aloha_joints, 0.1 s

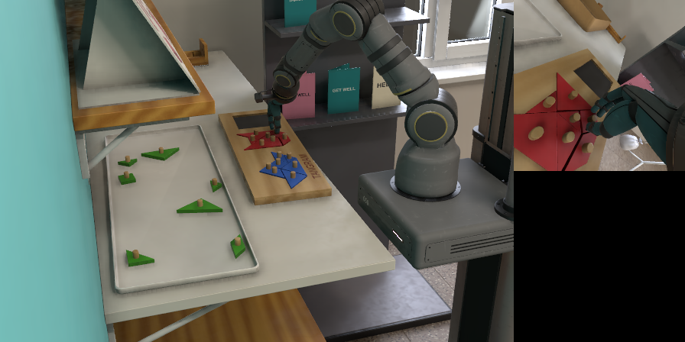R joints 30 32 -35 108 -16 15 53, 261 -447 43, 0 0 -100, -8 -100 0, 18, tips 13 24 105, 21 54 106, 6 56 105. Torso joints 510. Base. Camera 740 1153 736, -23 -87 -44, -96 27 -3
[0.525, 0.564, -0.614, 1.881, -0.277, 0.270, 0.924, 0.23, 0.013, 0.024, 0.105, 0.021, 0.054, 0.106, 0.006, 0.056, 0.105, 0.510, 0.000, 0.000, 0.000]

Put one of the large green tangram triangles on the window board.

[0.454, 0.497, -0.652, 1.893, -0.297, 0.338, 0.942, 0.29, 0.013, 0.021, 0.105, 0.020, 0.057, 0.106, 0.006, 0.058, 0.105, 0.510, 0.000, 0.000, 0.000]
